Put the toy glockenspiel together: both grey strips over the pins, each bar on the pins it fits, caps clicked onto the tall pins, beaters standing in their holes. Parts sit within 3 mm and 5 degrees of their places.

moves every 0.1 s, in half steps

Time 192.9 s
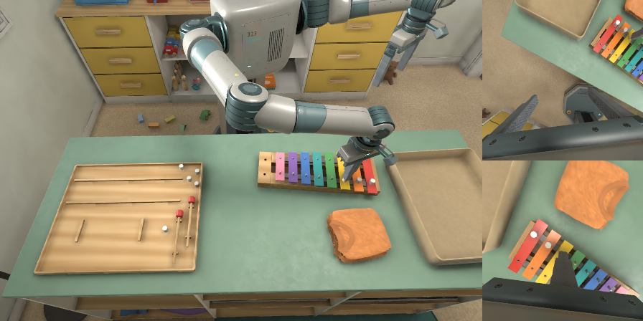C555 R582702372500600500407500463000e497623377 L623661450500600500421500439128e670619515

R492486500
R469462493
R438444484500498500500
R403450476500496500500
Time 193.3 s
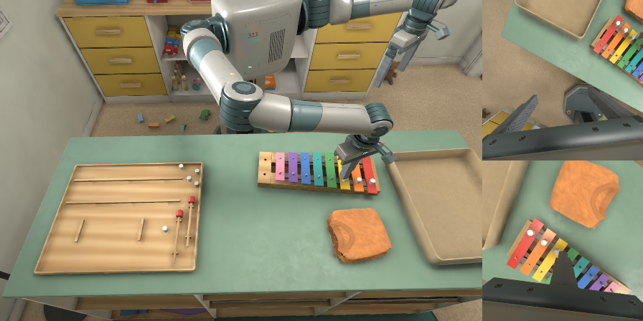C555 R576696370500600500407500463000e493620376 L623661449500600500421500439128e670619515

R381474472500494500525
R370496467500494500500
R368504467500492500500e380496476
R368504467e380498483
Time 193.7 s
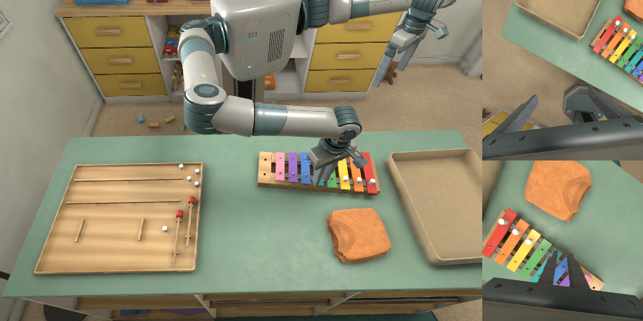C555 R557695365501600499408500460025e472618371 L623661450500600500421500439128e670619515

R368502469502494501500e380500489
R368502467502494501500e377506494
R366504466502492501500e382508500
R366504466
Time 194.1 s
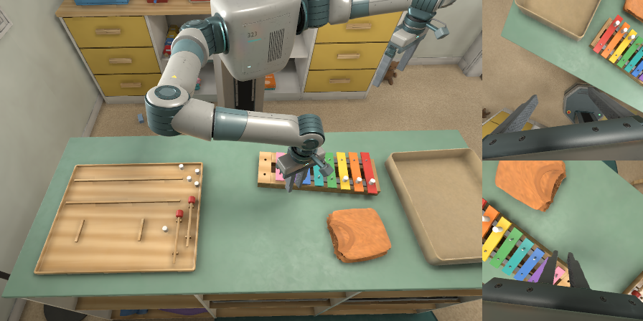C555 R532696358501600500410501456025e450618369 L623661450500600500421500439128e670619515

R368504467499494502500
R368502467499494502500
R368502467499492502500
R368502467
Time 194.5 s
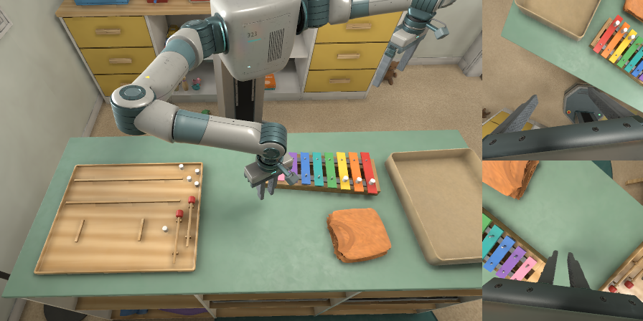C555 R510697353500600500412500452025e429620372 L623661450500600500421500439128e670619515

R368504467500494500500e393514532
R368504467500494500500e396512537
R368504467500492500500e404512539
R370504467
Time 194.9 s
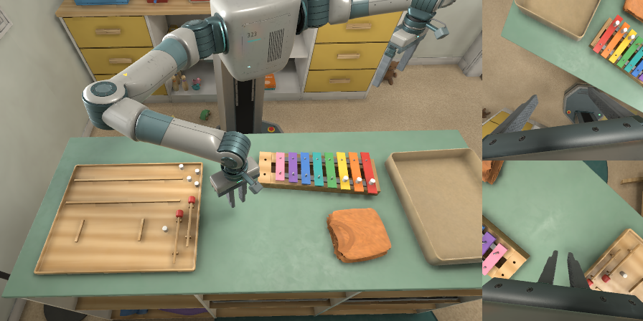C555 R487698347501600500414500449025e410622379 L623661450500600500421500439128e670619515

R370504467499494502500
R370504467499494502500
R368502467499492502500
R368502467500494500500
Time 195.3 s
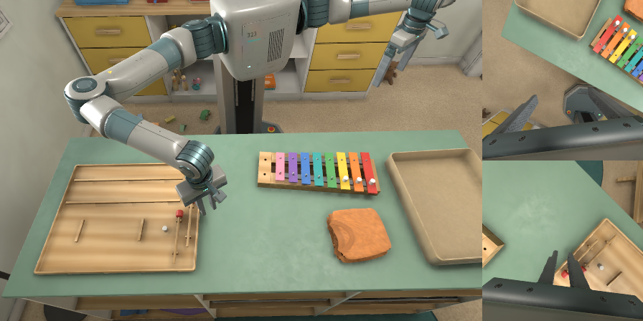C555 R465698341500600500416500445025e395625387 L623661450500600500421500439128e670619515

R368502467500494500500e434512548
R370504467500494500500
R372506468499494502500
R382518470499494502500
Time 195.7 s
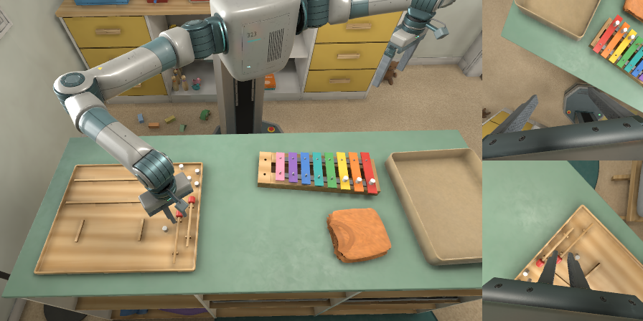C555 R445699335501600500418501443025e384628395 L622661450500600500421500439128e670619515

R399534475
R432546483499496502500
R465548492
R488532499
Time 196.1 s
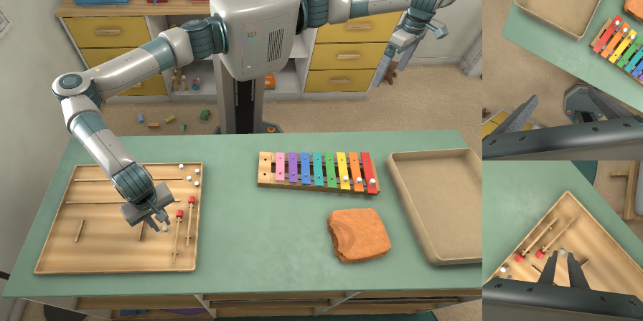C555 R431707332500600500420500441025e380632399 L622660449500600500421500439128e670619515

R498516501
hold
hold
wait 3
R503496503
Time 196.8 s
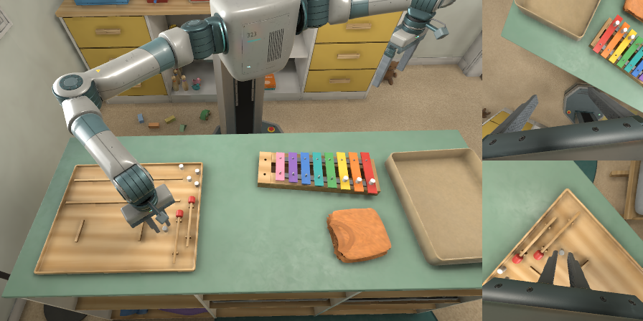C555 R431709332500600500420500441025e379632399 L622661449500600500421500439128e670619515

R505496504
hold
hold
hold
R499514502
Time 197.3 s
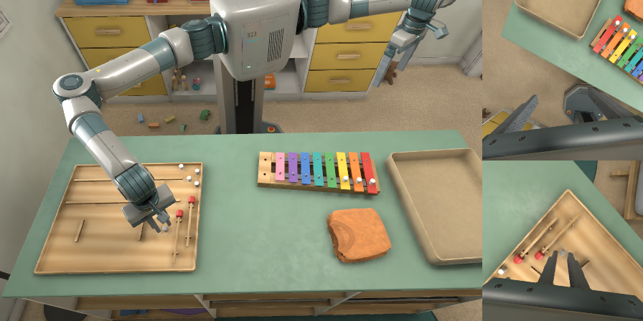C555 R432708332500600500420500441025e380632399 L622661450500600500421500439128e670619515

R499530502
R499542502
R499540502
R499526502
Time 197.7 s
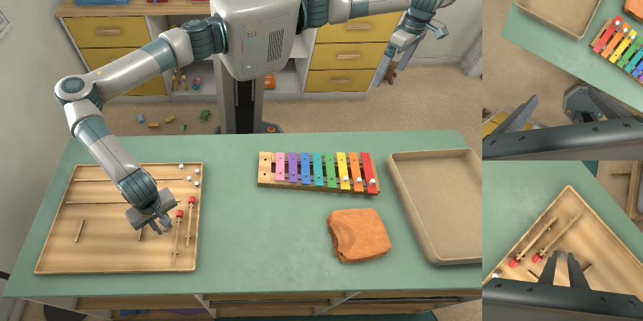C555 R431714332500600500420500441025e380634398 L622661449500600500421500439128e670619515

hold
hold
hold
R499498502501500498484
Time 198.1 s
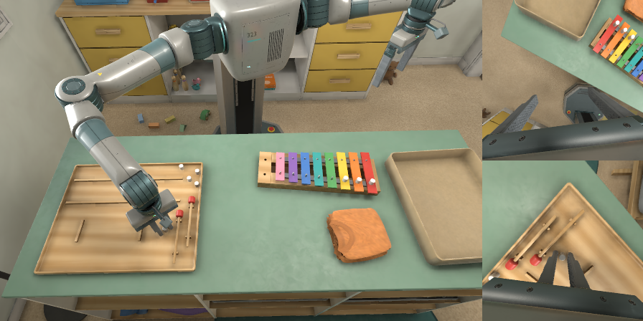C555 R431716332500600500420500441025e380635398 L622661450500600500421500439128e670619515

hold
hold
hold
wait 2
R501478502e502488499
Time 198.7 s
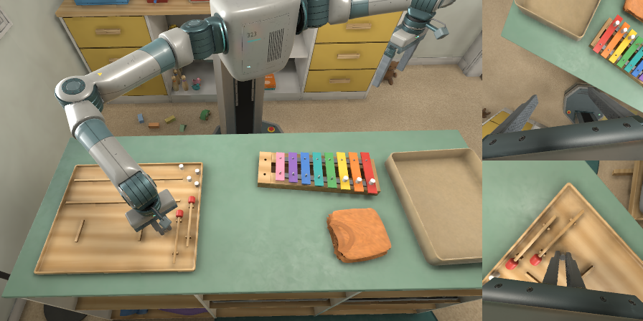C555 R431716332501600500420501441015e380635399 L622661450500600500421500439128e670619515

R501456502
R503426503
R509410507
R534406514499498502500
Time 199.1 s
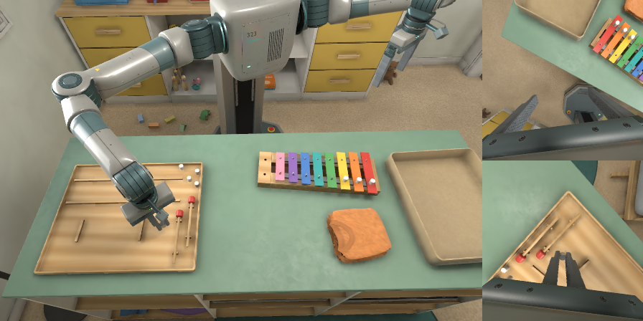C555 R432706332501600500419501441015e379631399 L622661450500600500421500439128e670619515

R563414520499494502500
R594440529499490502500e538472467
R613466534500486500500e549472460
R624486539500486500500
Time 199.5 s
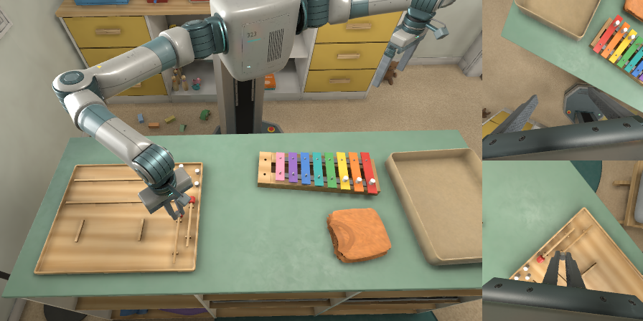C555 R448695337500600499423499436015e384627395 L622661450500600500421500439128e670619515

R628494541501486498500
R628496541501486498500
R628498541501486498500
R628496541501486498500e583480449
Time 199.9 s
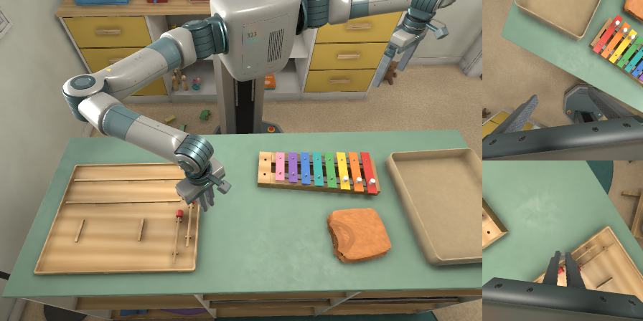C555 R470694343500600499429500430015e395624387 L622661450500600500421500439128e670619515

R629498543501486498500
R629496543501486498500
R627496542500486500500
R628496541500486500500
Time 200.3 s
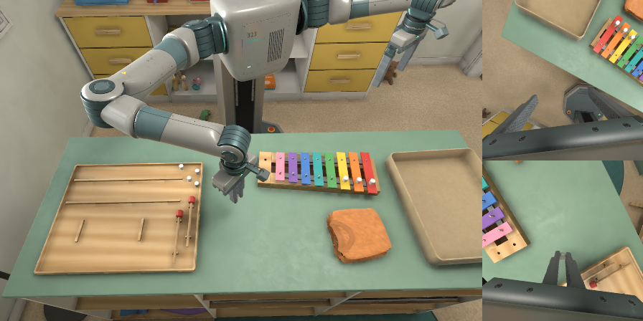C555 R492694350500600500435500424015e410621379 L623661450500600500421500439128e670619515

R628496539500486500500e609484460
R628496539501486498500
R628496541501486498500
R626496540501486498500
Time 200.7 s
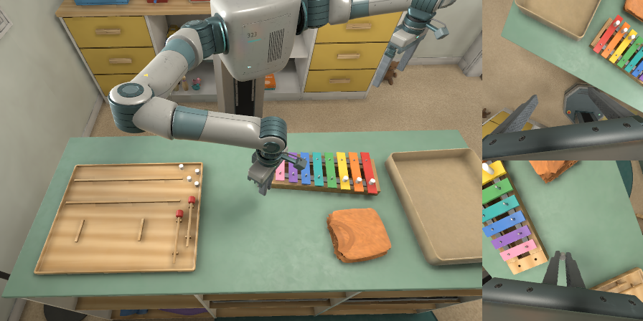C555 R512694356500600500440500420015e429618373 L623661450500600500421500439128e670619515

R626498540501486498500
R626498540501486498500
R628496541499486498500e623492491
R628496541498486499500
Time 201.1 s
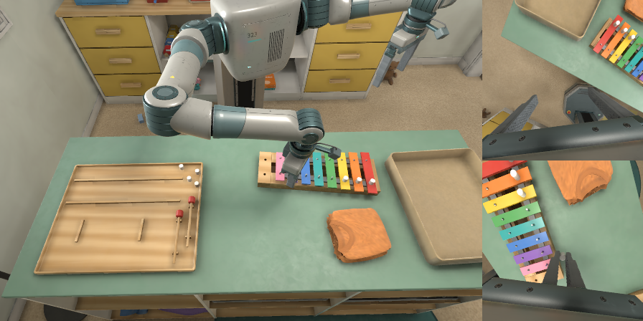C555 R537693363500600500448500414015e449618369 L623661450500600500421500439128e670619515

R626496540498486499500
R626496540500486500500
R624498539501486498500
R618508538501488498500
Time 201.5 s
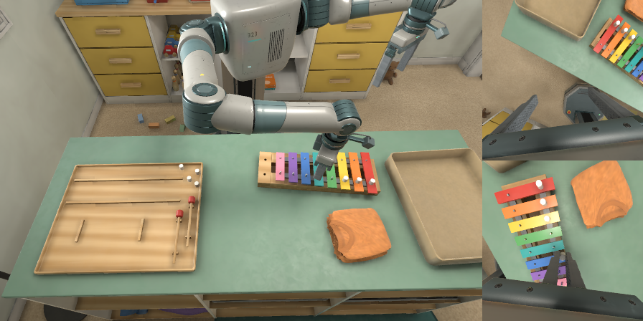C555 R559693370499600501456500410015e472617371 L623661450500600500421500439128e670619515

R605518534499490498500
R573530523499492498500
R540538513
R513530504
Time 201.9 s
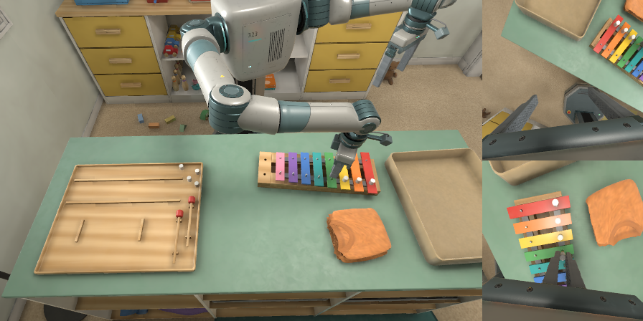C555 R571699373500600500460500409015e486621373 L623661450500600500421500439128e670619515

hold
R498502501
hold
hold
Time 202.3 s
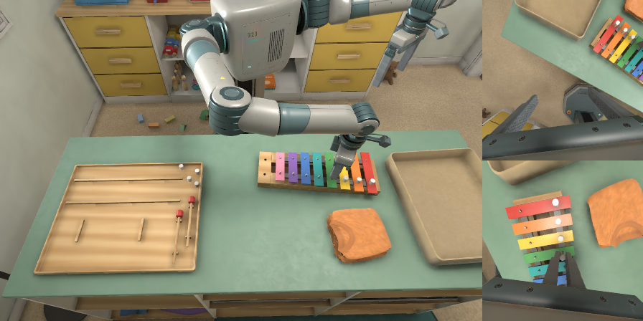C555 R571700373500600500460500408015e486622373 L623661450500600500421500439128e670619515

hold
hold
R494498500
hold
hold
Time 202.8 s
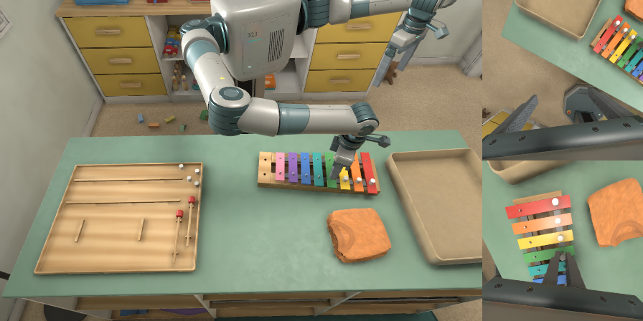C555 R571700373500600500460500408015e486622373 L623661450500600500421500439128e670619515

R496498499
hold
hold
hold
R498500501
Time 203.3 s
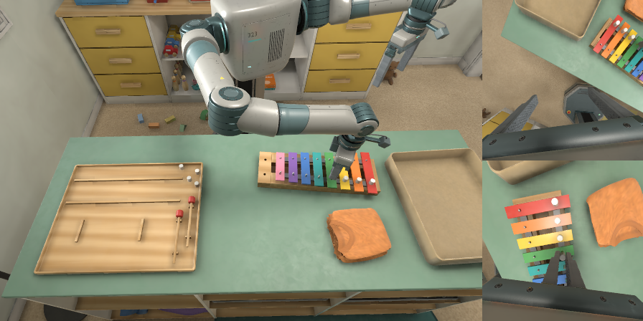C555 R571700373500600500460500409015e486622373 L623661450500600500421500439128e670619515

R499504502
R499508502
R499510502
R498512501
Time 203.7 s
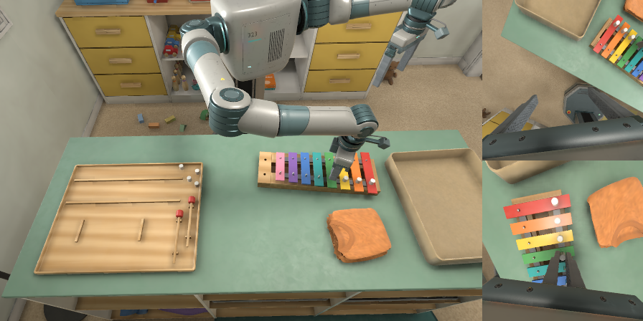C555 R571702373500600500460500409015e486623373 L623661450500600500421500439128e670619515

R498512501
R497510503
R498510501
R498510501
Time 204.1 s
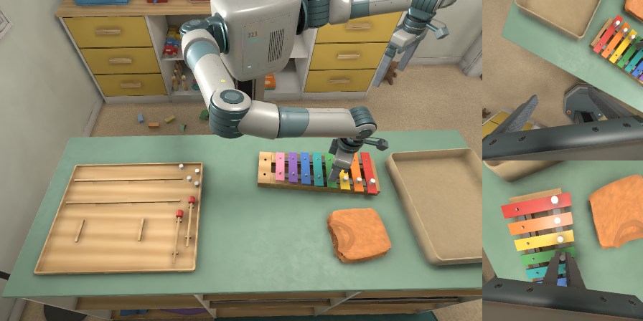C555 R571704373500600500460500409015e486624373 L623661450500600500421500439128e670619515

R498510501
R498508501
hold
hold
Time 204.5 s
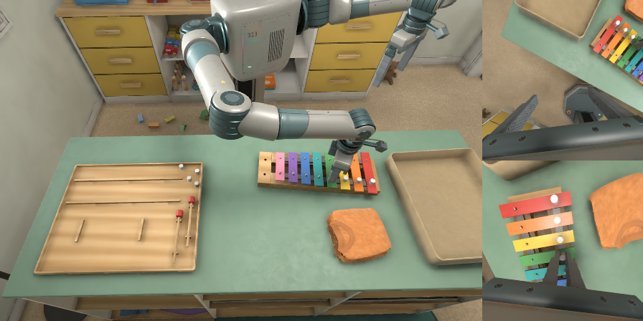C555 R571705373500600500460500409015e486625373 L623661450500600500421500439128e670619515

hold
R498500501500500500510
R498500501500500500507
hold
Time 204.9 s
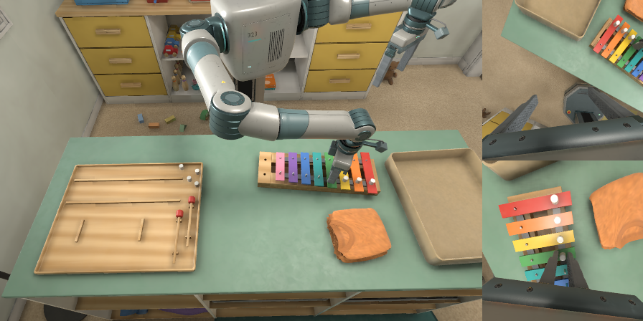C555 R571705373500600500460500409022e487625373 L623661450500600500421500439128e670619515

hold
R498496501
R496486501
R496476501
R496470501
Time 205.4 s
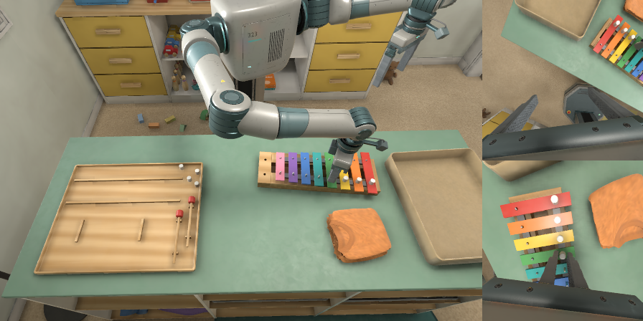C555 R571703373500600500460500409022e486625373 L623661450500600500421500439128e670619515

R496470501
R498478499
hold
hold
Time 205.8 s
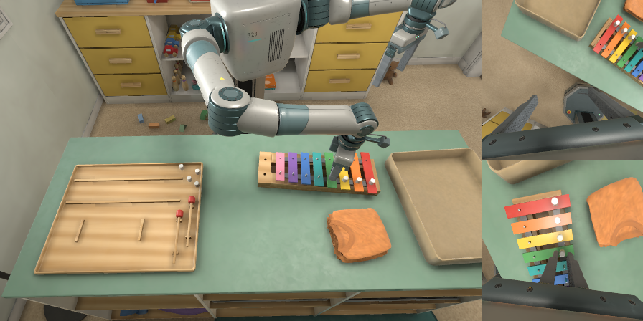C555 R571700373500600500460500409022e486623373 L623661450500600500421500439128e670619515

R498498501500500500478
hold
hold
hold
R498500501
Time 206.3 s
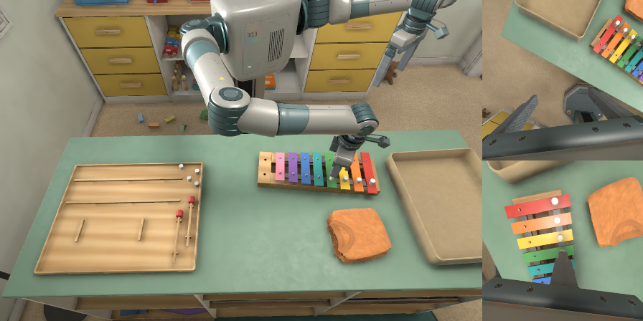C555 R571700373500600500460500409000e486623373 L623661450500600500421500439128e670619515

R498508501
R498518501
R498526501e508512500
R498526501
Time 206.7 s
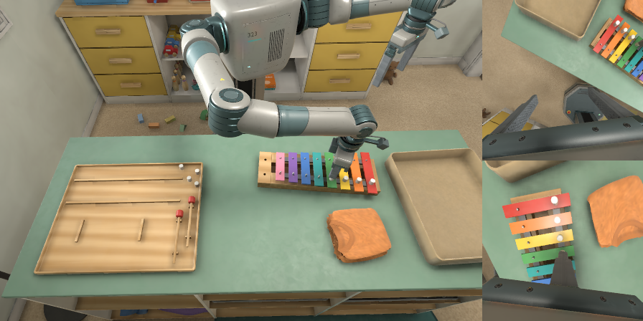C555 R571702373500600500460500409000e486623373 L623660450500600500421500439128e670619515

R498524501
hold
hold
hold
hold
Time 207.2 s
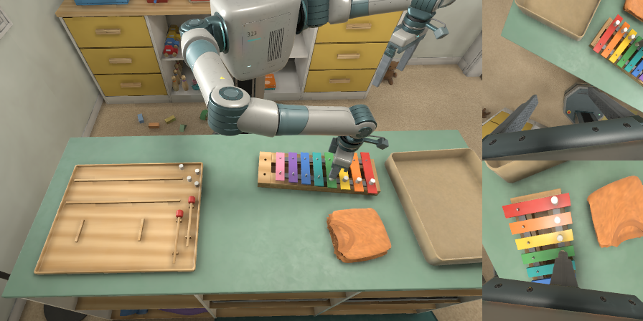C555 R571702373500600500460500409000e486623373 L623661450500600500421500439128e670619515

R496504501
R489482501
R460462501
R427444502500500500525
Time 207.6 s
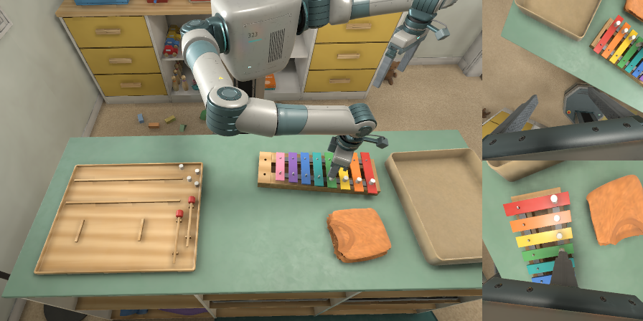C555 R568699373500600500460500408000e485622373 L623661449500600500421500439128e670619515

R389454502
R368474502
R358496501
R356502501
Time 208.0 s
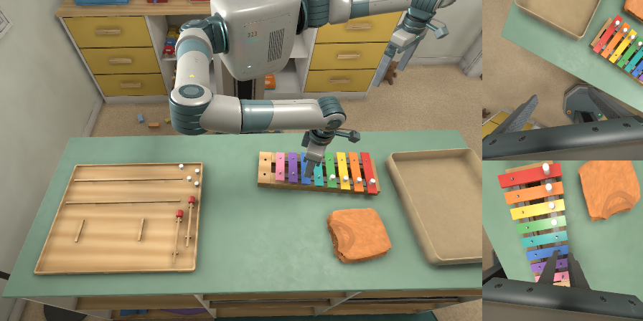C555 R549695373500600500460500409025e464618370 L623660450500600499421500439128e670619515

R354504500e361498500
R354502502
R354502502
R354502502
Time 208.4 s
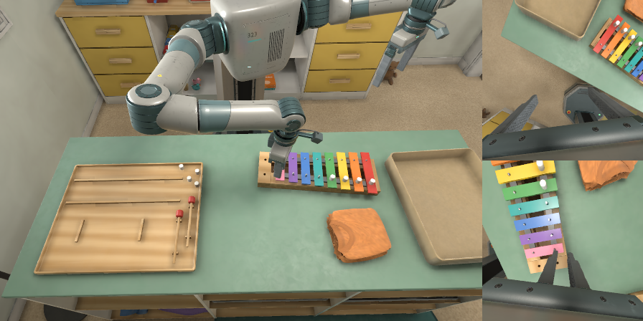C555 R522695373501600500460500408025e440618371 L623661450500600500421500439128e670619515

R354502500
R354504500e360512539
R356504501
R356504501
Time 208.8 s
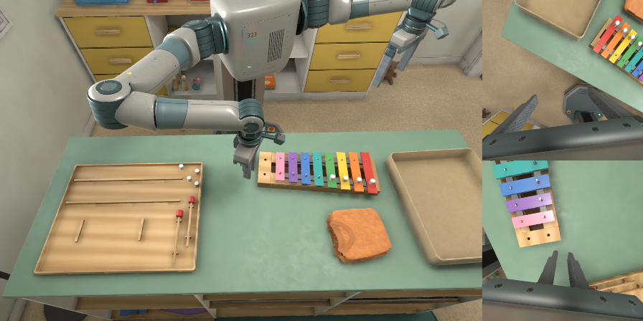C555 R497696373501600500460500408025e415620377 L623661450500600500421500439128e670619515

R356502503
R356502501
R356502501e375526581
R358504501e379528588
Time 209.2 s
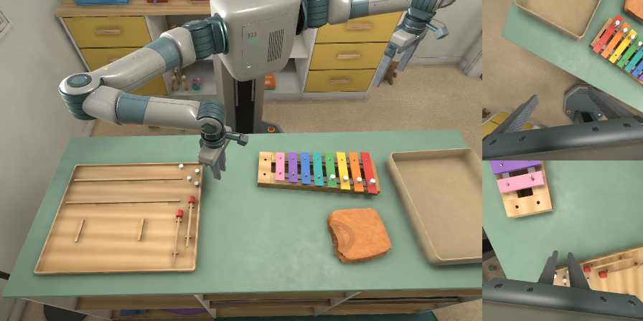C555 R472697373501600500460500408025e392625390 L622661450500600500421500439128e670619515

R366516502e394534586
R383532502e413534579
R420546502
R458550503
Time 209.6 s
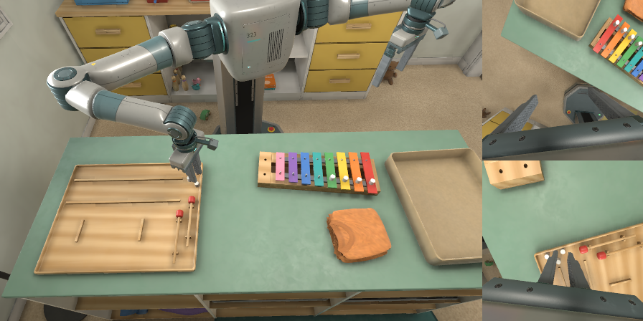C555 R454703373501600500460500408025e375630404 L622661450500600500421500439128e670619515

R487534502
R498518501
hold
hold
hold
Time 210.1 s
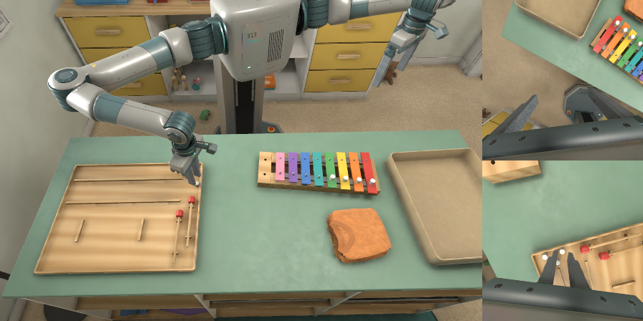C555 R453706373500600500460500408025e374632405 L622661450500600500421500439128e670619515

hold
hold
R501498502
hold
hold
R501500502
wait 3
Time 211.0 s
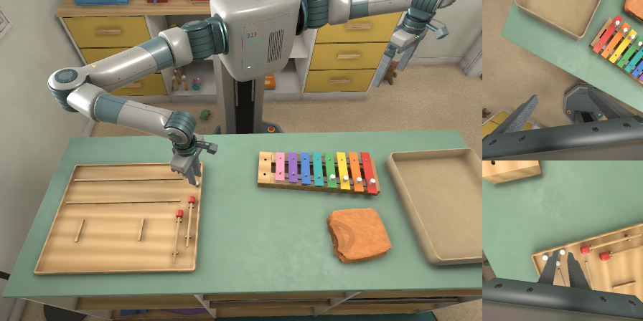C555 R453706373500600500460500408025e375632404 L622661450500600500421500439128e670619515

R499508502
R497520503
R497528503
R498530501
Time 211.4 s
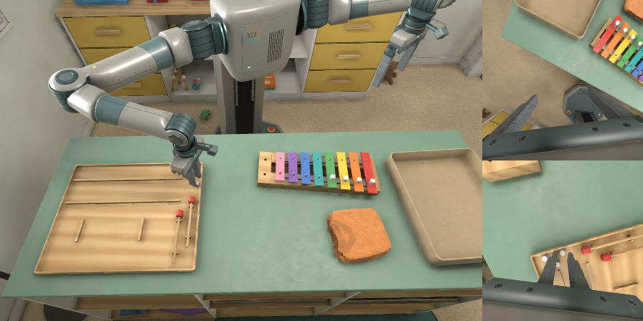C555 R453709374500600500460500408025e375633404 L622661450500600500421500439128e670619515

R499528502
R499524502
R499514502
R499506502
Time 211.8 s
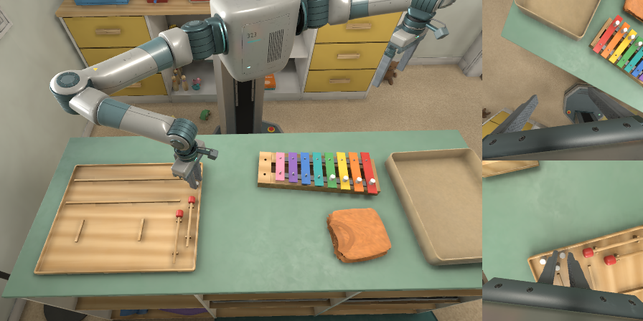C555 R453714373500600500460500408025e375634404 L622661450500600500421500439128e670619515

hold
hold
R499498502498500499487
hold
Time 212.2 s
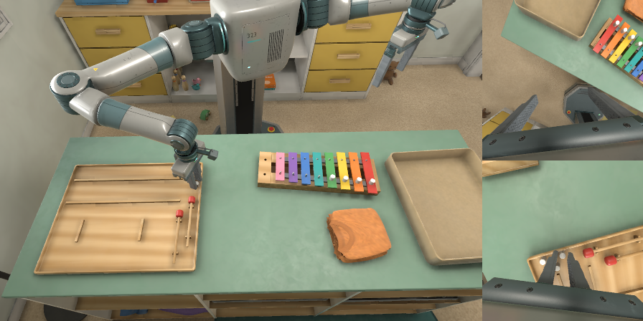C555 R453714373500600500460500409025e375634404 L622661450500600500421500439128e670619515

hold
hold
R499498502500500500495
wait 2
R499478502
R502454501
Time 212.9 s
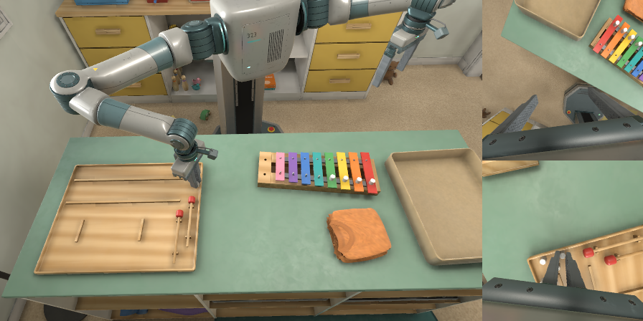C555 R453713374500600500460500409015e374634404 L622661450500600500421500439128e670619515

R506422502
R516404502
R543404502
R574418502e560448444
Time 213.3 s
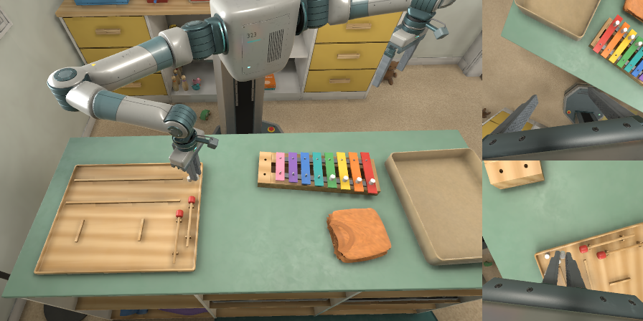C555 R456699374500600499459500409015e376630403 L622660450500600500421500439128e670619515

R608446502
R628472503
R638490504
R640496505
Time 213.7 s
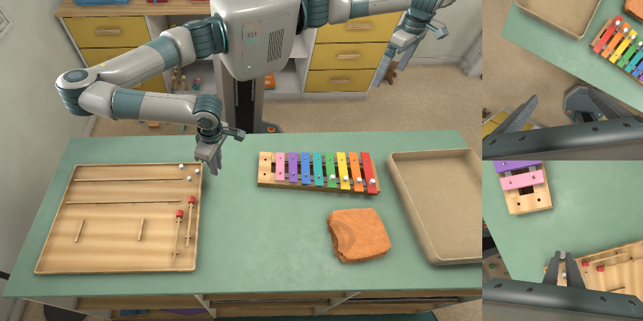C555 R476692373499600500460500409015e393622389 L623661450500600500421500439128e670619515

R640496505e629474426
R642496505e635474434
R642496505e637474443
R640496505
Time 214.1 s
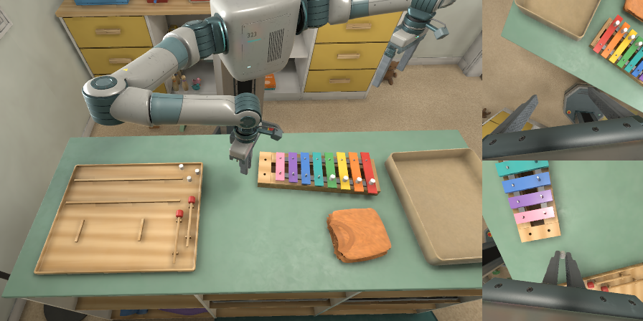C555 R500692374499600500460500409015e416617377 L623661450500600500421500439128e670619515

R640496505
R638496504
R640496505
R640494505e644494485
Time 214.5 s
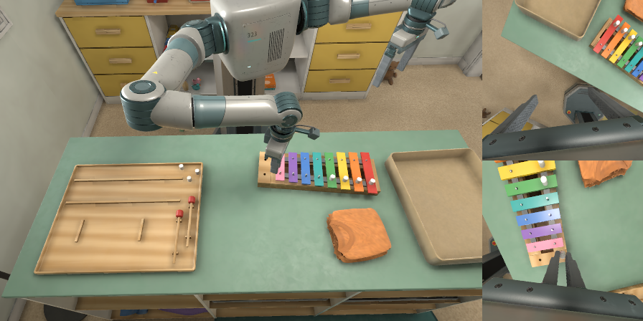C555 R524692374499600500460500409015e440615371 L623661450500600500421500439128e670619515

R640494505e643496493
R638496504e639500500
R632506502e631506506
R620516503
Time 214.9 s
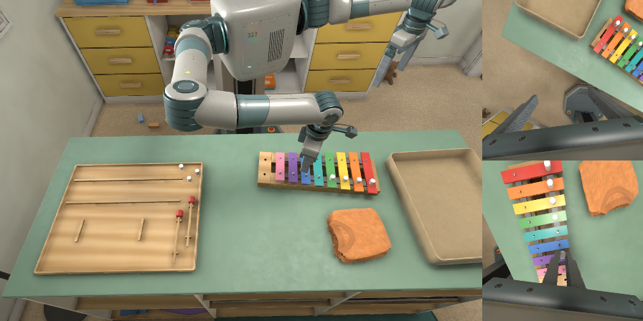C555 R549691375499600500460500409015e464615370 L623661450500600500421500439128e670619515

R585530501
R546538500
R515532500
hold
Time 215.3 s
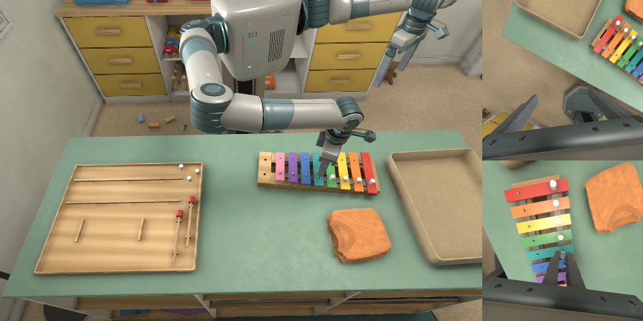C555 R560697375500600500460500409015e476618371 L623661450500600500421500439128e670619515

hold
hold
hold
hold
